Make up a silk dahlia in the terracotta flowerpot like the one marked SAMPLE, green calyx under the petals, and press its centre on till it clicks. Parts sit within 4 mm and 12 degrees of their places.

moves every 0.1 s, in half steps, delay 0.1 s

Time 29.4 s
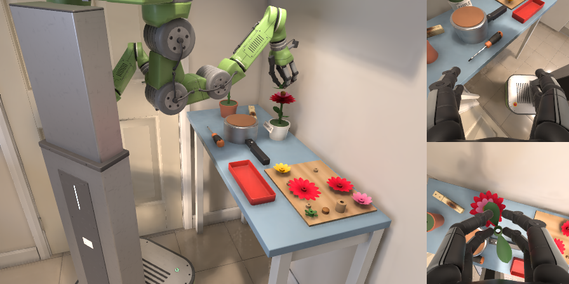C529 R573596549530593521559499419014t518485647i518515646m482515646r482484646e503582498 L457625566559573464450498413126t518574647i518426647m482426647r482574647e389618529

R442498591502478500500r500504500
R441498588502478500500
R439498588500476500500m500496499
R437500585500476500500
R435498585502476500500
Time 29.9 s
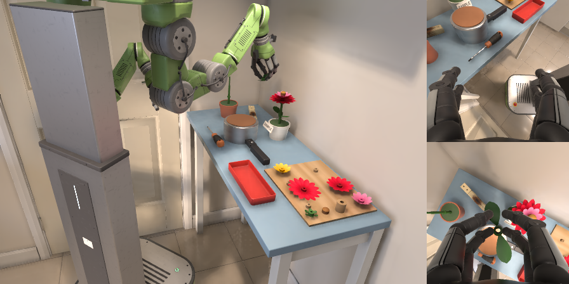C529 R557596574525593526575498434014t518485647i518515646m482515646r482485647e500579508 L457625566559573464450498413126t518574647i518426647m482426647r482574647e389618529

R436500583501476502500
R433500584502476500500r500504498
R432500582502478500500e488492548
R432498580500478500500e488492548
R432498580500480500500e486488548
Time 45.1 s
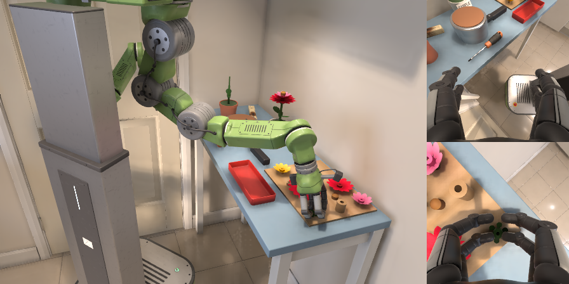C529 R583657426533593486460500408009t518487631i518512631m482514631r482486631e492603467 L457625566559573464450498413126t518574647i518426647m482426647r482574647e389619530

Rt500504500i500495500r500500499
Rt500504500i500495500
Rt500504500i500496500
Rt500504500
Rt500500499i500499499m500499500r500501500
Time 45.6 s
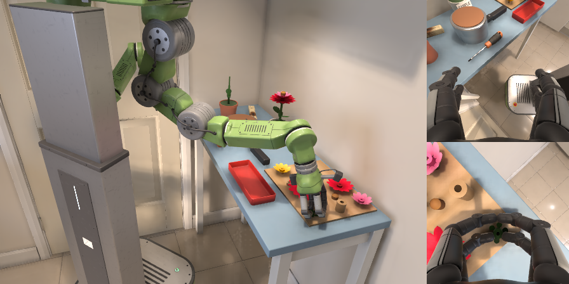C529 R582657426533593486460500408000t518493632i518506631m482514631r482486630e492603467 L457625566559573464450498413126t518574647i518426647m482426647r482574647e389619530

Rt500501498i500496498m500497499r500503499
hold
R498496500i500496498m500496499r500504499
R498494500t500502499m500496498
R498494500
R498492500r500504498
R498486500
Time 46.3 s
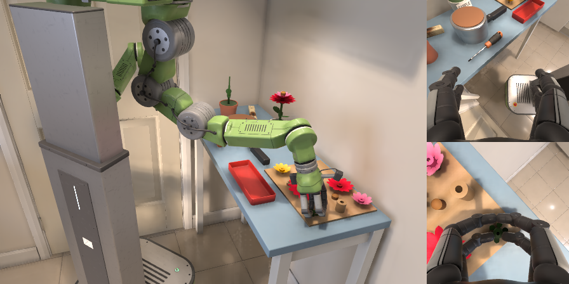C529 R582657426533593486460500408000t518492631i518505631m482514631r482486631e492602467 L457625566559573464450498413126t518574647i518426647m482426647r482574647e389619530

R498478500
R498466500
R498454500
R498452500
R498460500t500501499
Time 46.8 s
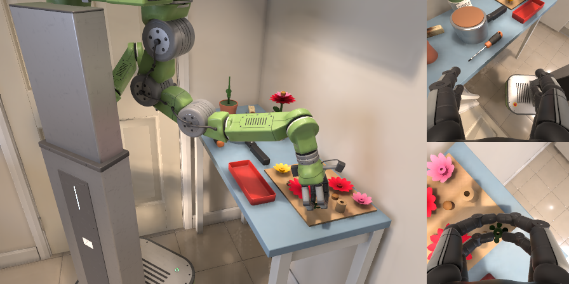C529 R583648426533593485460500408000t518492631i518505631m482514631r482486631e492600466 L457625566559573464450498413126t518574647i518426647m482426647r482574647e389619530

R498476500
hold
hold
Ri500498498
R499498504e500488502 Le499490496
R503490519500496500500e499486504
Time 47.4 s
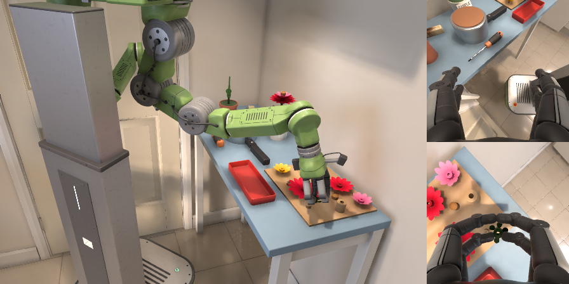C529 R583644426533593486460500408000t518492630i518505630m482514631r482486631e492598466 L458625566559573464450498413126t518574647i518426647m482426647r482574647e389619530

R511480540500490500500e500492508
R516472566500482500500
R524464584500476500500
R526462593502474500500
R525458597502474500500
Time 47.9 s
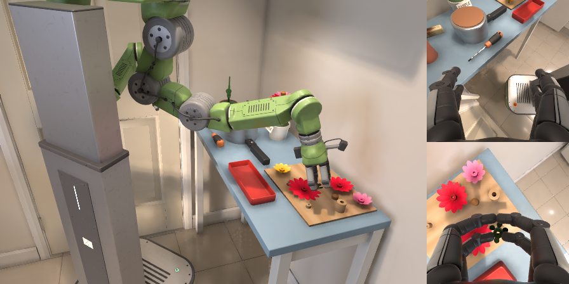C529 R587639440534593489471500404000t518492630i518505630m482514631r482486631e493595469 L457625566559573464450498413126t518574647i518426647m482426647r482574647e389617529

R521458598502474500500
R517458597502474500500e518498517 Le500498500
R512458598502474500500e518498517
R508458599502476500500e518490519
R506458600502476500500e517492521
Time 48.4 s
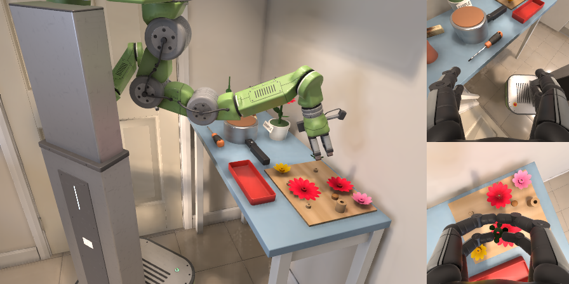C529 R593628466535594498494500400000t518492630i518505630m482514631r482486631e497593473 L458625566559573464450498413126t518574647i518426647m482426647r482574647e389617529

R502458598502474500500e519492521
R498458598502474500500e517486523
R494458597502476500500e515482524
R490458598502476500500e516490527
R483458599502476500500e515490529
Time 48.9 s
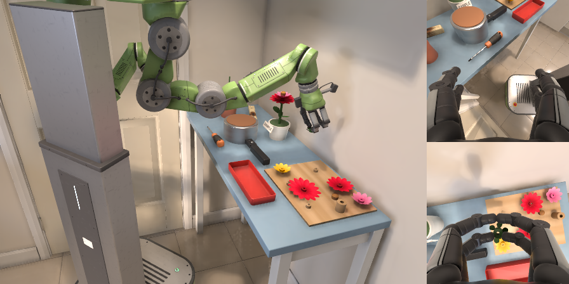C529 R593618494535594506517500401000t518492630i518505630m482514631r482486631e502589479 L458625566559573464450498413126t518574647i518426647m482426647r482574647e389617529

R481458598502476500500e513482530
R480458598502476500500e513476530
R478460597502476500500e515476533
R476460597502476500500 Le503504503
R473464598502476500500
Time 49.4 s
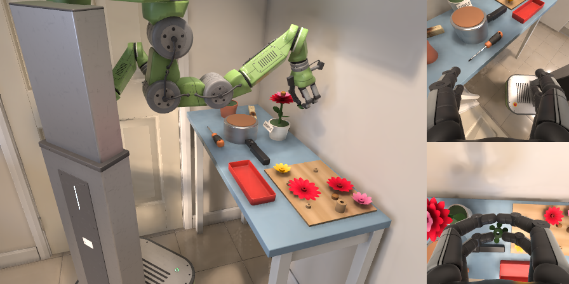C529 R589607521532594514538501408000t518492630i518505630m482514631r482486631e505585488 L457625566559573464450498413126t518574647i518426647m482426647r482574647e389617529

R471470598502476500500
R465478598502474500500
R459486599502474500500
R453492596502476500500
R449494595502476500500
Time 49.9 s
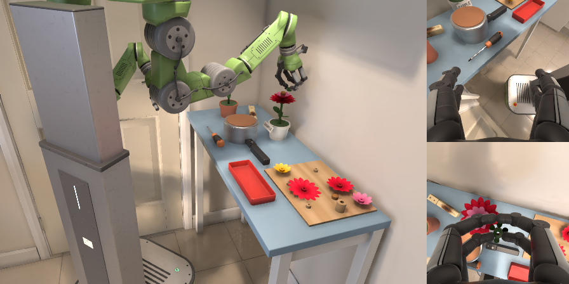C529 R581600548528594521559501419000t518492630i518505630m482514631r482486631e507579498 L457626566559573464450498413126t518574647i518426647m482426647r482574647e389617529

R446496592502476500500
R442496591500476500500
R436498589500476500500
R435498587502476500500
R433496584502474500500
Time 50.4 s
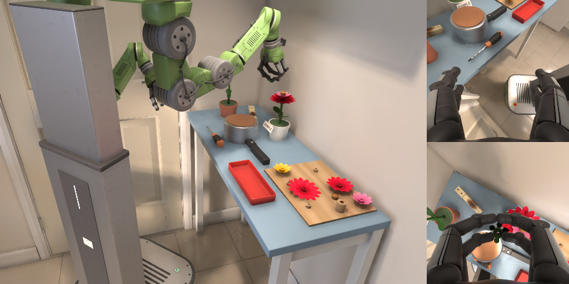C529 R565600576521594527576501435000t518492630i518505630m482514631r482486631e504576510 L457625566559573464450498413126t518574647i518426647m482426647r482574647e389617529

R432496582502474500500
R429496579502478500500
R425498578501480502500e483494541
R419498575502482500500e480496540
R418498570502482500500e476494539
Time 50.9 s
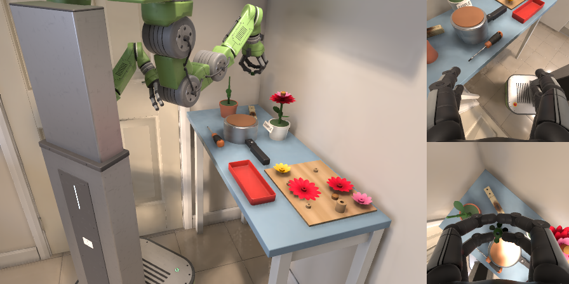C529 R548599596515594531587502451000t518492630i518505630m482514631r482486631e500574518 L457625566559573464450498413126t518574647i518426647m482426647r482574647e389618529

R417498568502484500500e476490539
R420500564502484500500e476490537
R438514550502486500500e480500530
R459528533502492500500e487512517 Le501500502
R480532515502496500500e492518506 Le501498502
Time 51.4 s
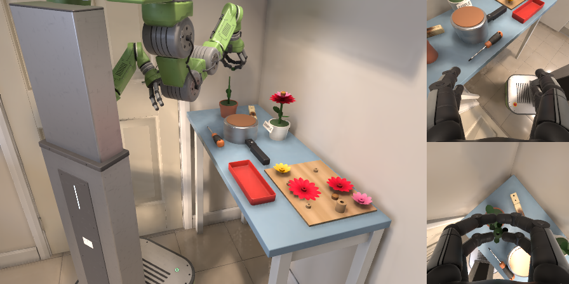C529 R527601614510594533594502465000t518492630i518505630m482514631r482486631e494572528 L457625566559573464450498413126t518574647i518426647m482426647r482574647e389618529

R493528502e499516498
R501516496e501510496
Re502504499
R499498498
hold
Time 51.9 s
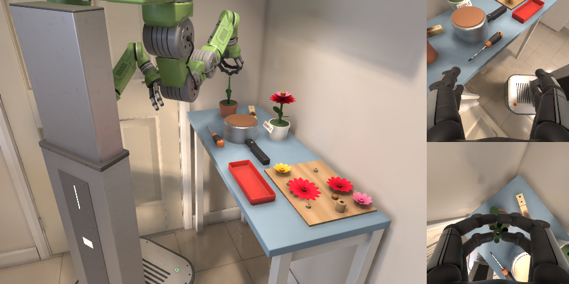C529 R525607616509594533594502466000t518492630i518505630m482514631r482486631e493575528 L457625566559573464450498413126t518574647i518426647m482426647r482574647e389618529

hold
hold
R501498496
hold
hold
hold
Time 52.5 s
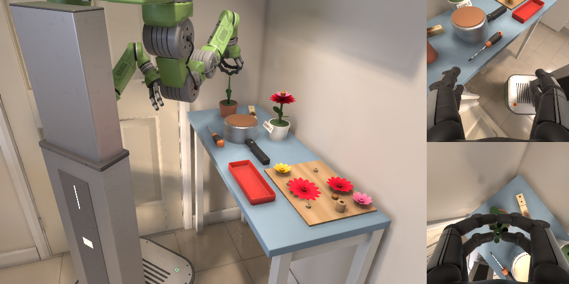C529 R525607616509594533594503466000t518492630i518505630m482514631r482486631e493575528 L457625566559573464450498413126t518574647i518426647m482426647r482574647e389618529

R499502498
R499506498
R499508498
R499508498
R499508498
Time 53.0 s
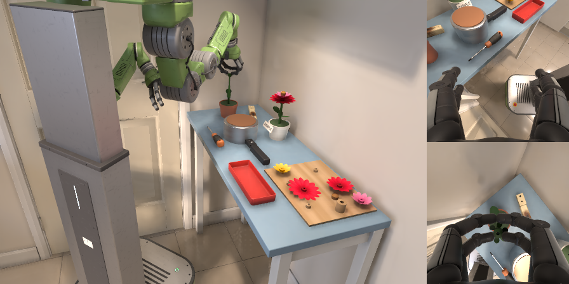C529 R525608616509594533594503466000t518492630i518505630m482514631r482486631e493576528 L457625566559573464450498413126t518574647i518426647m482426647r482574647e389618529

R499506498
hold
R499500498
hold
hold
R500514498
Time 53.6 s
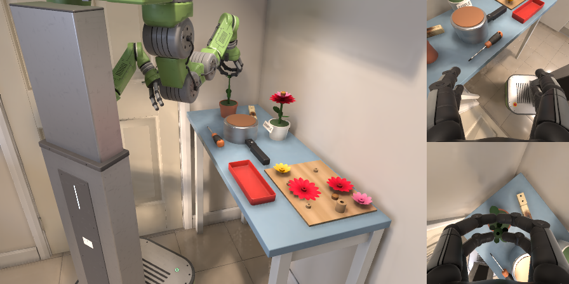C529 R525610616509594533594503466000t518492630i518505630m482514631r482486631e492577527 L457625566559573464450498413126t518574647i518426647m482426647r482574647e389618529

R500530498
R501536496
R499532498
R499524498
R499518498
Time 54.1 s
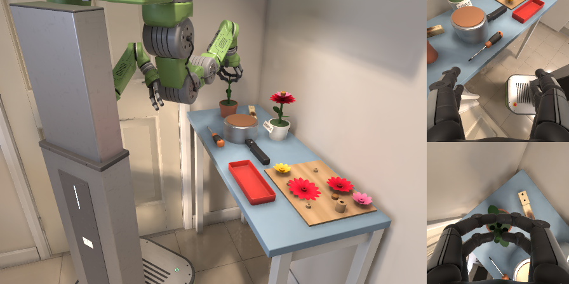C529 R525617616509594533594503466000t518492630i518505630m482514631r482486631e492580526 L457625566559573464450498413126t518574647i518426647m482426647r482574647e389618529

hold
R499502498
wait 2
Rt500501499i500498499
Rt500497500i500503500m500499499r500501499
Rt500491500i500511500m500504499r500497499
Rt500488501i500516501m500506500r500494500
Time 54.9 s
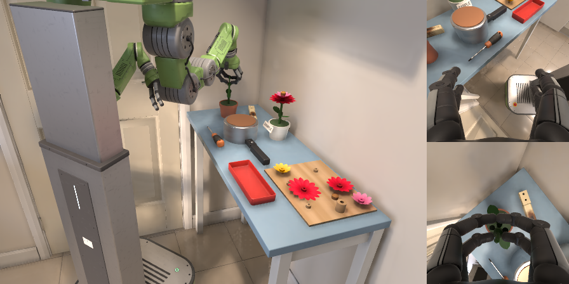C529 R525619616509594533594503466000t518490630i518506630m482514631r482486631e492582526 L457625566559573464450498413126t518574647i518426647m482426647r482574647e389618529

Rt500490500m500507500r500494500
Rt500495500i500508500
Ri500503500m500502500
hold
R500496498
R500484498
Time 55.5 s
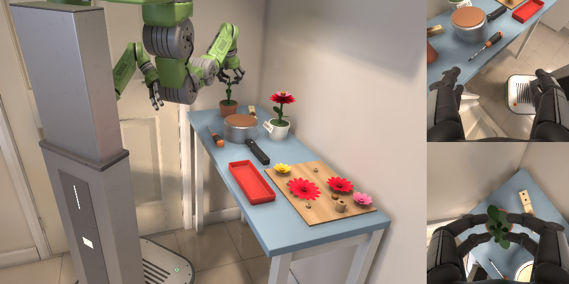C529 R525619616509594533594503466025t518479630i518521631m482521630r482480631e492582526 L457625566559573464450498413126t518574647i518426647m482426647r482574647e389618529

R499468498
R499450498
R499440498
R500446498
R499460498
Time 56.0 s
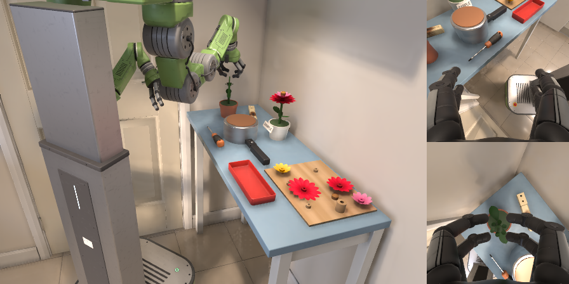C529 R525610616510594534594503466025t518479630i518521631m482521630r482480631e492577527 L457625566559573464450498413126t518574647i518426647m482426647r482574647e389618529

R499478498
hold
R500498498
hold
hold
